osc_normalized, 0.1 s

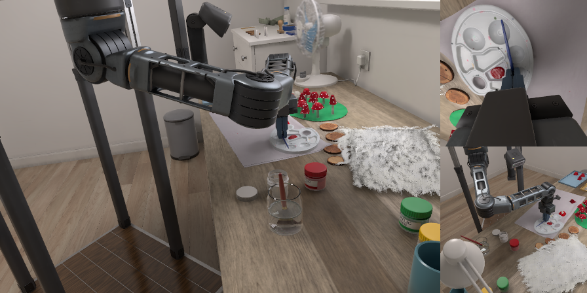R 552 423 25, 0 0 -100, -74 -67 0, 5. Camera 1074 -456 469, -61 67 -42, 77 63 -11

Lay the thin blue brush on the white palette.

[0.000, 0.000, 0.000, 0.000, 0.000, 0.000, 0.57]
